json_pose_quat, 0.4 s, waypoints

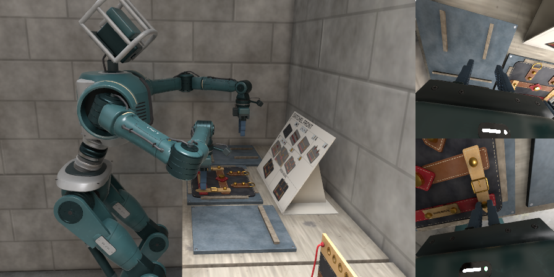R 352 -112 32, 0 0 -100, 1 -100 0, 13. L 548 279 129, 0 -1 -100, 0 -100 1, 48. Base. Camera 289 -1296 539, 6 96 -27, 100 -6 2
{"right": {"position": [0.352, -0.112, 0.032], "rotation": [0.001, -1.000, -0.003, 0.000], "gripper": 0.013}, "left": {"position": [0.548, 0.279, 0.129], "rotation": [0.003, 1.000, -0.002, 0.000], "gripper": 0.048}, "base": [0.000, 0.000, 0.000]}

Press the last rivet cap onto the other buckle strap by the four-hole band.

{"right": {"position": [0.352, -0.112, 0.028], "rotation": [0.002, -1.000, -0.003, 0.000], "gripper": 0.007}, "left": {"position": [0.549, 0.279, 0.129], "rotation": [0.003, 1.000, -0.001, -0.002]}}
